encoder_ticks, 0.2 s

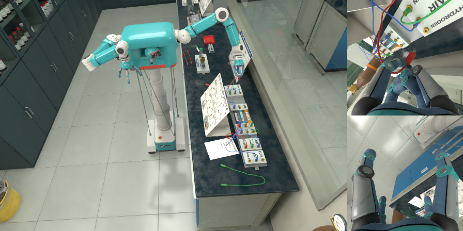R joints 86 40 -46 102 99 -115 -8, 401 -120 1290, 0 0 -100, 0 100 0, 126, tips 0 -73 123, 72 0 123, 0 72 123, -72 0 123. L joints 39 122 -110 99 46 27 48, 216 701 1054, 63 2 -78, -78 1 -63, 0, tips 0 -18 96, 7 0 124, 0 17 68, -8 0 124. Torso joints 614. Base. Camera 1650 225 2226, -67 -4 -74, 3 100 -8
3025,2501,1522,3214,3176,741,1961,126,0,-73,123,72,0,123,0,72,123,-72,0,123,2492,3439,797,3178,2567,2350,2596,0,0,-18,96,7,0,124,0,17,68,-8,0,124,614,0,0,2048

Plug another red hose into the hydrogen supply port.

3025,2501,1521,3213,3176,741,1960,126,0,-73,123,72,0,123,0,72,123,-72,0,123,2520,3338,707,3067,2702,2468,2511,0,0,-23,85,-4,0,118,0,18,79,2,0,119,614,0,0,2048
